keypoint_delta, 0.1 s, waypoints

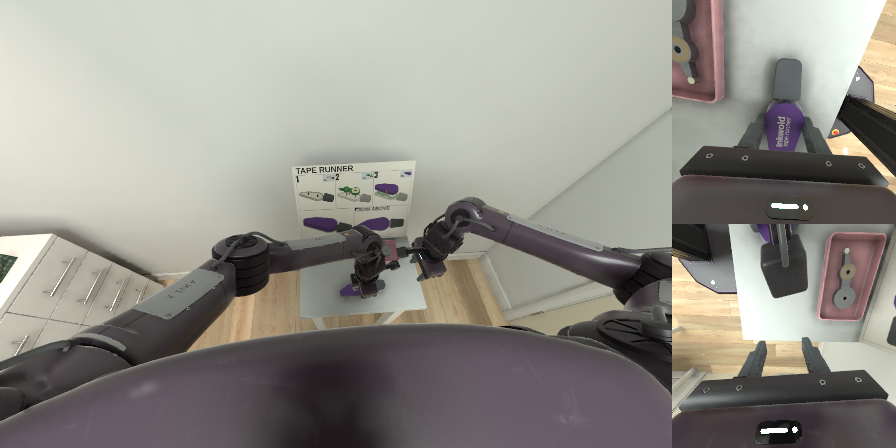R 258 680 261, 0 100 0, -19 0 98, 50. L 89 770 231, 0 100 0, 18 0 -98, 52. Base. Head -6 57. Camera 790, 0 84 54, 100 0 0

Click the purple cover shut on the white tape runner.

R500500501500500499499501499 L496513498503499513507500487 B500500500 E503500
